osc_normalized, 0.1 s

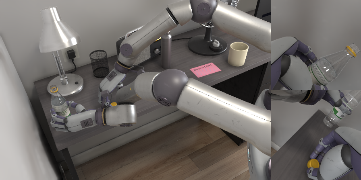R 661 -41 17, 0 -1 -100, 64 77 -1, 20, tips 17 33 137, 24 69 138, 6 70 138, -13 64 134. L 799 121 103, 94 -34 -7, -34 -94 0, 45, tips 16 -16 137, 25 -77 137, 5 -77 138, -14 -77 134. Camera 273 655 745, 29 -71 -64, -94 -33 -7

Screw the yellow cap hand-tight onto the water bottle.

[-0.012, -0.013, 0.052, -0.002, 0.001, 0.025, 0.91, -0.005, -0.020, 0.011, 0.000, 0.000, 0.000, 0.000, 0.000, 0.000, 0.000, 0.000, 0.000, -0.028, -0.026, 0.029, 0.000, 0.000, -0.028, 0.43, 0.000, 0.000, 0.000, 0.000, 0.000, 0.000, 0.000, 0.000, 0.000, 0.000, 0.000, 0.000]
